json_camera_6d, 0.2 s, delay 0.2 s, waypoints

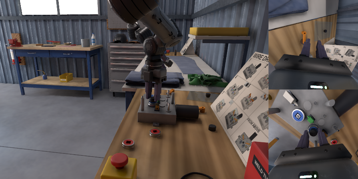R 78 30 786, 0 95 31, 75 21 -63, 33. L 179 -130 1044, 61 78 15, 67 -40 -62, 24. Base. Camera 359, 0 -95 -31
{"right": {"position": [0.078, 0.030, 0.786], "rotation": [0.664, -0.236, 0.709, 0.747, 0.205, -0.632], "gripper": 0.033}, "left": {"position": [0.179, -0.130, 1.044], "rotation": [0.423, -0.478, 0.770, 0.671, -0.405, -0.621], "gripper": 0.024}, "base": [0.000, 0.000, 0.000]}

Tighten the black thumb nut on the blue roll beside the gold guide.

{"right": {"position": [0.078, 0.030, 0.785], "rotation": [0.671, -0.235, 0.703, 0.741, 0.208, -0.638], "gripper": 0.000}, "left": {"position": [0.178, -0.129, 1.044], "rotation": [0.423, -0.478, 0.770, 0.671, -0.405, -0.621], "gripper": 0.024}, "base": [0.000, 0.000, 0.000]}
